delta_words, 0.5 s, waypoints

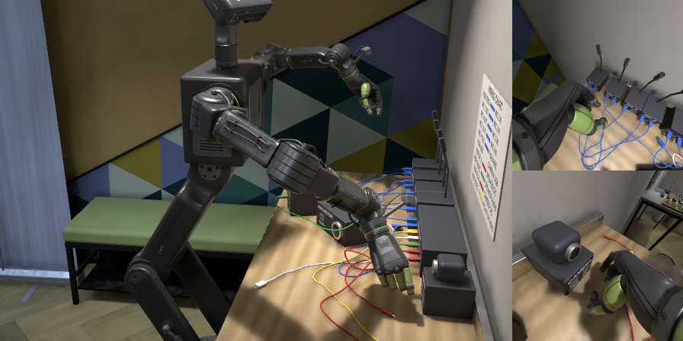R 352 747 1214, 38 93 3, 8 0 -100, 28, tips 16 17 107, 16 76 108, 6 44 74, -10 40 66, -22 39 59. L 390 502 1908, 18 83 -52, -75 -23 -62, 13, tips 15 -27 124, 15 -67 125, 7 -43 74, -10 -40 66, -21 -39 60. Base. Camera 794, 0 35 94, 100 0 0

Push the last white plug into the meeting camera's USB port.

R right 7 down 38 near 16 tipnear 1 ccw 1 tipleft 1 close 1t500500500i500500500m500500499l500500500 L right 0 close 1t500501500i500500500m500500500l500500500 B500500500
